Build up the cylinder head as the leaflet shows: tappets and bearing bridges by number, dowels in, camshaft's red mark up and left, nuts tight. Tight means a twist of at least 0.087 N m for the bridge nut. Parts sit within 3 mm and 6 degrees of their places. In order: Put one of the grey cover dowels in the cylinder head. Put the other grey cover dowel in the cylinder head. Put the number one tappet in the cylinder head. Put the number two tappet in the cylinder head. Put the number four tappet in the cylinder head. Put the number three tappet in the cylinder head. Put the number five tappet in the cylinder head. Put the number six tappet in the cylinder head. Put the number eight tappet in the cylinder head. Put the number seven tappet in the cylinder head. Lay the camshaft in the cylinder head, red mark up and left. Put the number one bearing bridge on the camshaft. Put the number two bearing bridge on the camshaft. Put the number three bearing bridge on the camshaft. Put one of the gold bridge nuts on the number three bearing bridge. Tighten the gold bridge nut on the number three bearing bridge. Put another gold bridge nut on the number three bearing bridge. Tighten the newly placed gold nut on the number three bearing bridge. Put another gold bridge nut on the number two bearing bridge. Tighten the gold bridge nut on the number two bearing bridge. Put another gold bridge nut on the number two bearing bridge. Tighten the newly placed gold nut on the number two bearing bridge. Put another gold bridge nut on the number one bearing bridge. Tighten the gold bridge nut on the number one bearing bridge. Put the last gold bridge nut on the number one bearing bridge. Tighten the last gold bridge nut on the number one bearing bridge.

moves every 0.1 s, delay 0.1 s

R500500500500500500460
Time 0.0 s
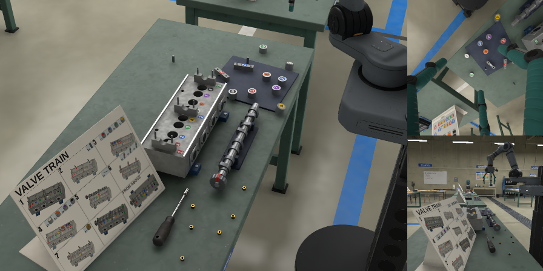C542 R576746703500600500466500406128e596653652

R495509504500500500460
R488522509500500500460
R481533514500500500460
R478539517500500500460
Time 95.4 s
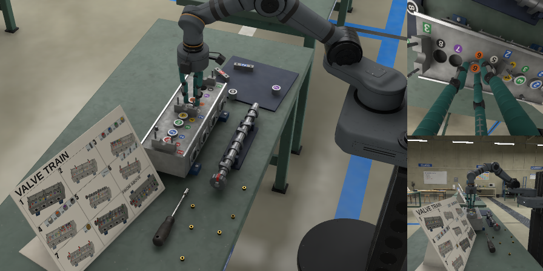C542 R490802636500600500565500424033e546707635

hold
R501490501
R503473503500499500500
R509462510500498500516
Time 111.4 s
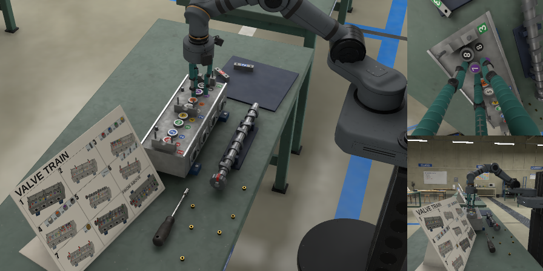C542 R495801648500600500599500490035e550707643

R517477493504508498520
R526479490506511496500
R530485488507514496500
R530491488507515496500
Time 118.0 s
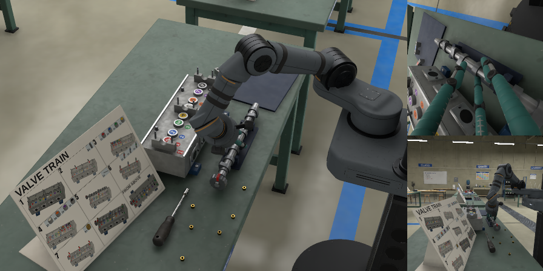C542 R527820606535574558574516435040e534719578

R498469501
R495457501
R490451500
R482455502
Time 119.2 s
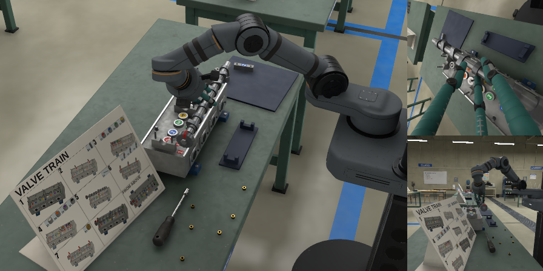C542 R498779613536575555574513433040e527707582

R465486509500499500500
R467502508500499500500
R472517507
R484524505
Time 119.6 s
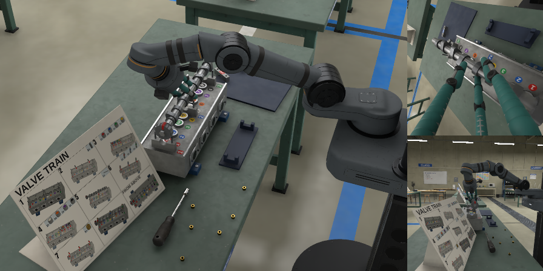C542 R485780616537576553573511432040e518718580

R494520503
R499509501
hold
hold
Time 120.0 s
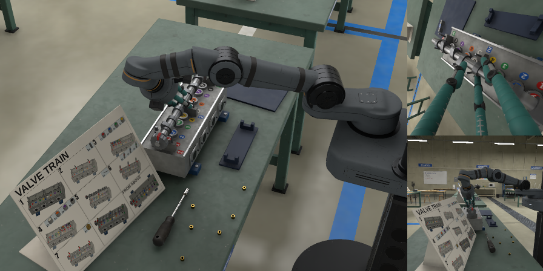C542 R482789617537575554574512434040e514730579

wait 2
R502495499
R502498498499500500500
R501503496498501499500
R501506496
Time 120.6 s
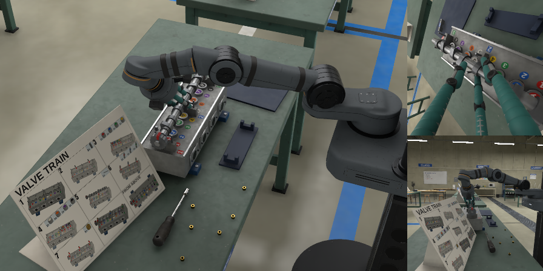C542 R482789617536576554574512434040e514729580

R501506497
R502502499
R502499500
R502497501
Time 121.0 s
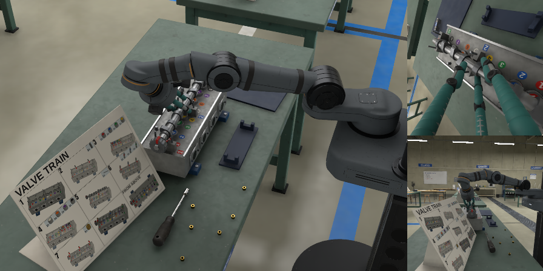C542 R482793616537576553573510433040e513733579

R501497501
R501497502
R501497502
R501497502
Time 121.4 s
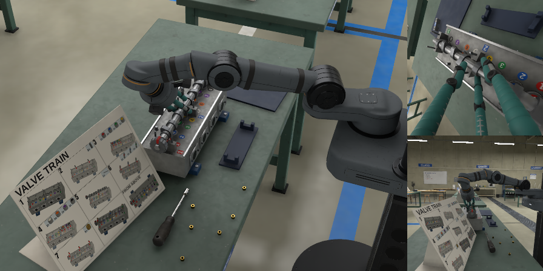C542 R482794616538576552573510433040e513733580

R501498500
R501498499
R500499499
R500498499
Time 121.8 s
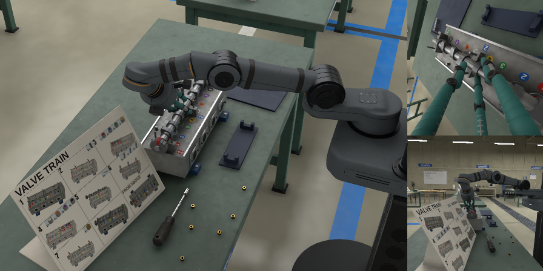C542 R482795617538576553573510433040e513733580

hold
hold
R501501500500500501512
hold
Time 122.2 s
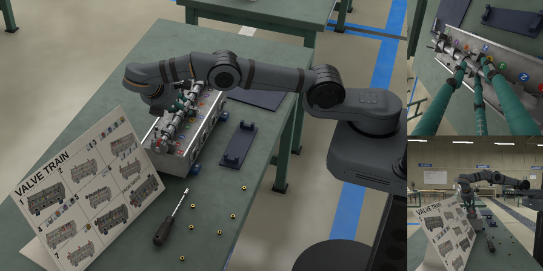C542 R482795617537576553573511433041e514732580

hold
hold
hold
hold
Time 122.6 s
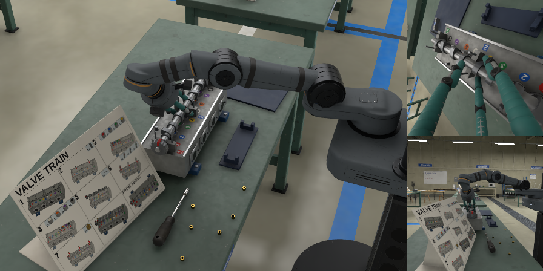C542 R482796617537576553573511433052e514732580

R500491500
R500475500
R502464505498499500500
R506461515496498501500
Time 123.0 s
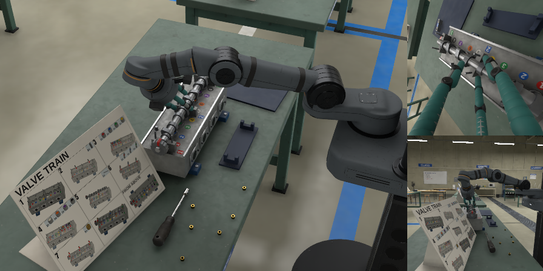C542 R482786617536577552574510433052e515727580

R511468529494498503540e519461530
R515482539490497504540e527458543
R517492545488496505540e531463548
R517496546488495506540
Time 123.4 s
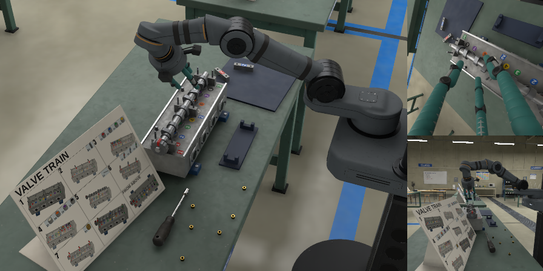C542 R488777634529585543577506436064e525710597

R517498545488495506540
R516499546488495507500
R516501546488495507500
R517502546488495507500
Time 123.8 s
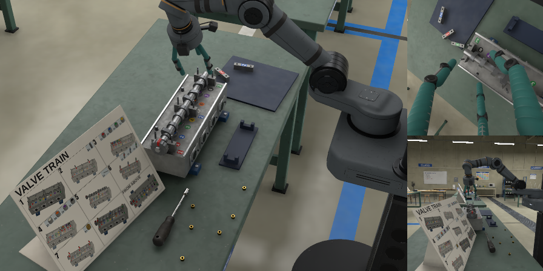C542 R495777654518594528581502442099e538702617

R516504546489494507500
R515508546490494508500
R515514544490495508500
R515518543490495507500
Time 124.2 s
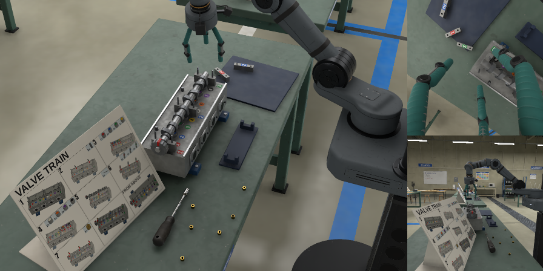C542 R501780674506599513586502449104e548702635

R514524541491495507500
R512530537492495507500
R511534534493496507500
R510538530494497506500
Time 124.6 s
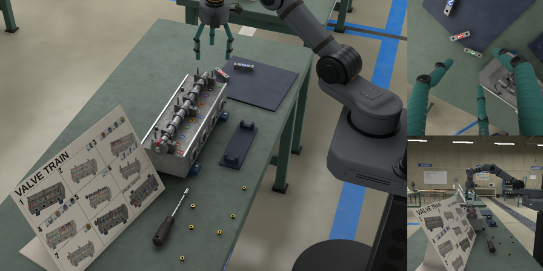C542 R507793691496600499589503455104e553712652

R509540527495497505500
R508541525495497505500
R506537520496497505500
R503531514
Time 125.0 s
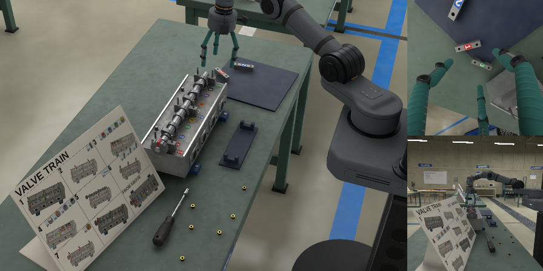C542 R510808701490599491591506459104e556725661

R500521507500499502500
R498509502500500501500
hold
R500500500
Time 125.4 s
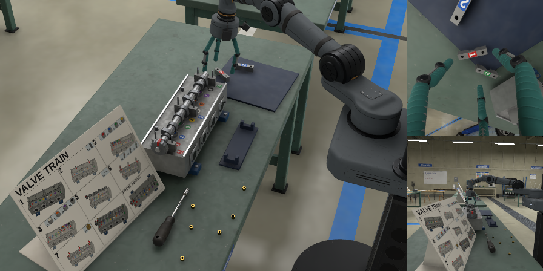C542 R511816703488599490591507460104e557734666

hold
hold
R499511499
R498521499
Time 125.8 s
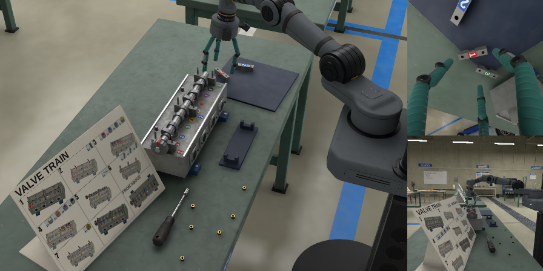C542 R511817703488599490591507459104e557734666

R498521499
R498514500
R499506500
hold
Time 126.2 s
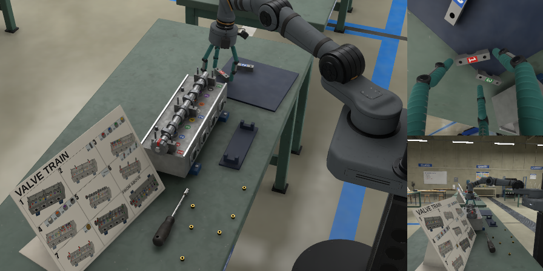C542 R510824703488599490591507460104e556738666

hold
R500500500500500500476
hold
hold
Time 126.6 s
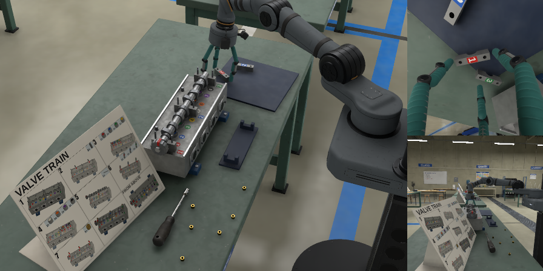C542 R510824703488599490591507459101e556738666

hold
hold
R500501500
hold
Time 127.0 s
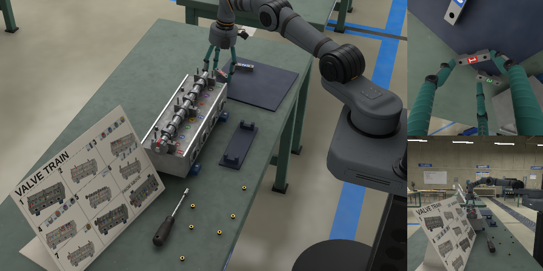C542 R510824703488599490591507459088e556738666

hold
hold
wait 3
R500483497500502500500
R499465493500506499500
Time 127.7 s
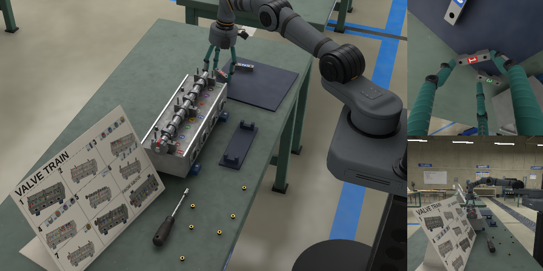C542 R510823703488599490591507459088e556738666

R497455483500511498500
R493456473499515497500
R490456470499517497500
R490456470499517497500
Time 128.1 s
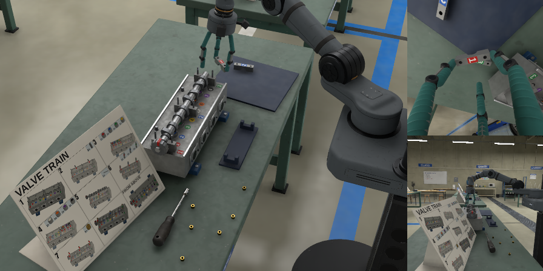C542 R508804695488599493582505443088e556720660

R489457468499518497500
R489459467499520496500
R487463463499522496500
R486467460499524497500
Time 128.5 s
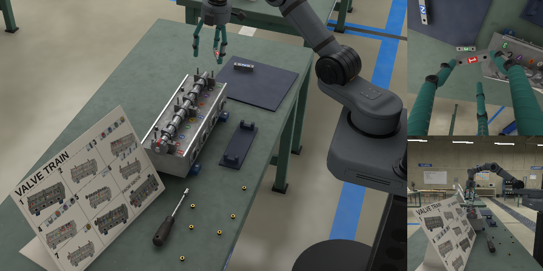C542 R503784679491600496558502419088e554703644

R485473457500526497500
R485478455500527497500
R484485453500528497500
R484491454500528497500
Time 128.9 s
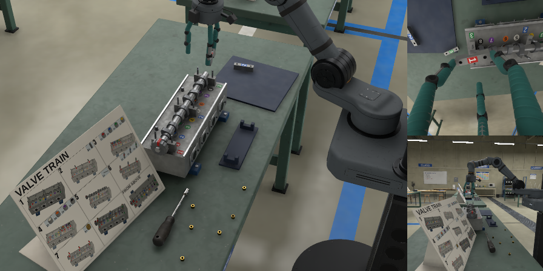C542 R496774659494600500520501402088e551695629

R484495454501528498500e490493471
R484498454501528498500
R484500454501528499500
R484501454501528499500
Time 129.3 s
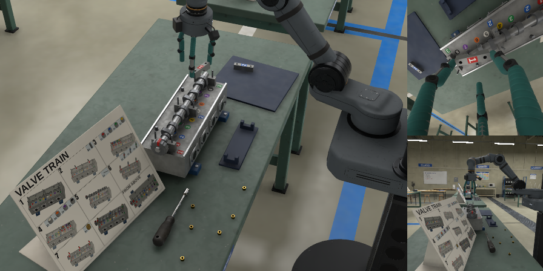C542 R490773638498600504477503403088e546693615

R484502454502528499500
R484502455502528500500
R484503454502528500500
R484505454503528500500
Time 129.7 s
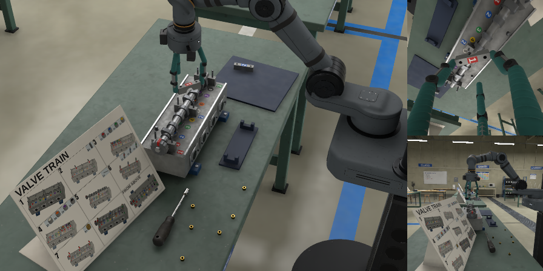C542 R483774618501600507438506422088e540694601

R484507454503528501500
R484507455503528502500
R484508455504528502500
R484510456504527501500
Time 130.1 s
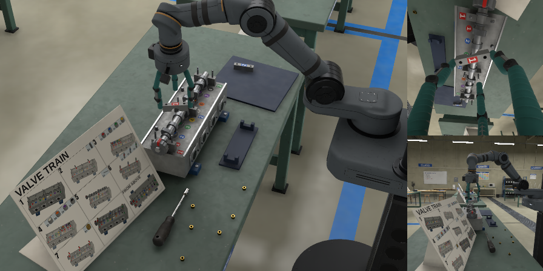C542 R476777598504599512411509456088e532698587

R486512463503522501500
R490512473502517502500
R495507486501509502500
R499501496
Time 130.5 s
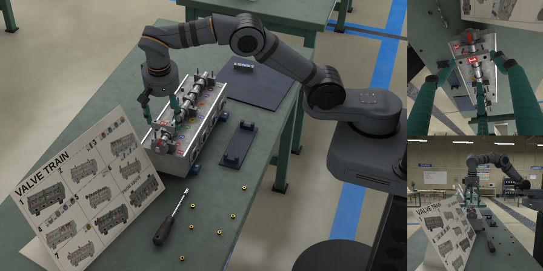C542 R472782585506599515402508481088e527704578

R500499499499500500500
R500500500
hold
hold
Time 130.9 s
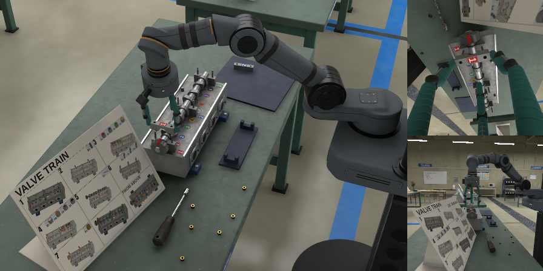C542 R472782585506599514402508481088e527704578

R501504500500501500500
R501508500
R500509500
R499507500
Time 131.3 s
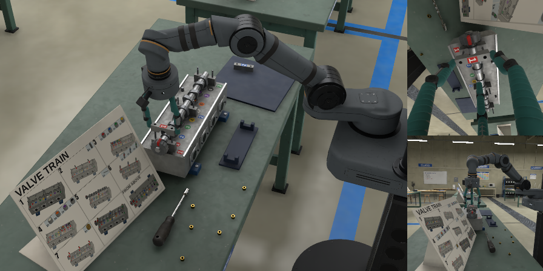C542 R472784585506599514402508482088e526704578

R500506501
R501507501
R500509501
R500511501
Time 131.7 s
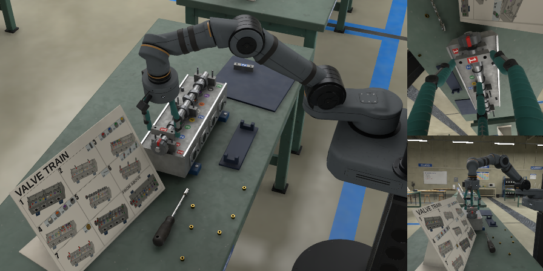C542 R472788585506599514402508482088e526705578

R500512500
R500511500
R500506500
R500502500
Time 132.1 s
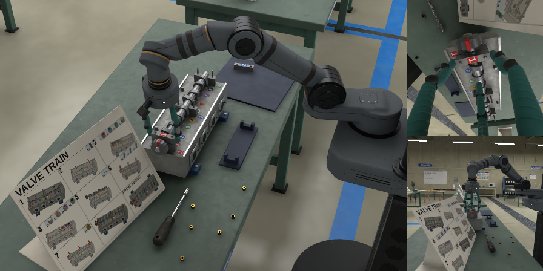C542 R472792585506599514402508482088e525706578

hold
hold
R500501500500500500510
hold
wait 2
